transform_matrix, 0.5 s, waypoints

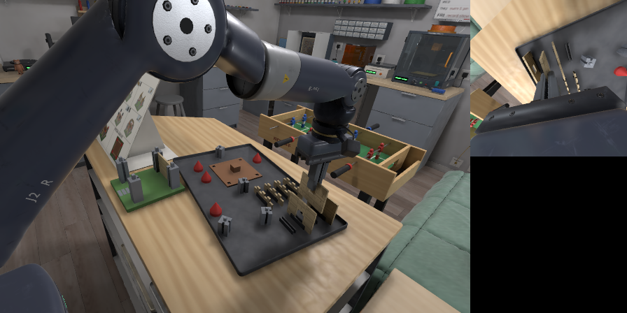R 678 -39 109, 1 0 -100, -97 26 -1, 3. Base. Camera 238 -267 429, 56 66 -50, 78 -62 6
matrix: -0.255 -0.967 0.005 0.678 -0.967 0.255 -0.005 -0.039 0.003 -0.007 -1.000 0.109; gripper: 0.003
base: 0.000 0.000 0.000

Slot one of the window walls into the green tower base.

matrix: -0.586 -0.810 -0.002 0.616 -0.810 0.586 -0.002 0.028 0.003 0.000 -1.000 0.176; gripper: 0.000
